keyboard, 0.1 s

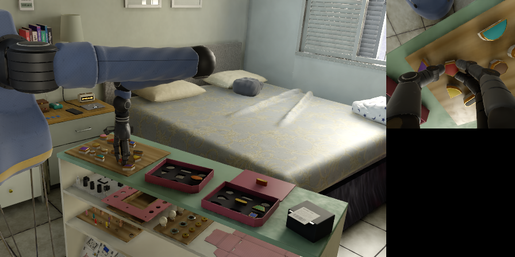R -288 761 1619, 0 100 -1, -44 1 90, 22, tips 0 -24 176, 15 21 178, -15 21 178. Base. Camera 798, 2 35 94, 100 -5 0

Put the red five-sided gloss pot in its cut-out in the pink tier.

> r1 w1 x15
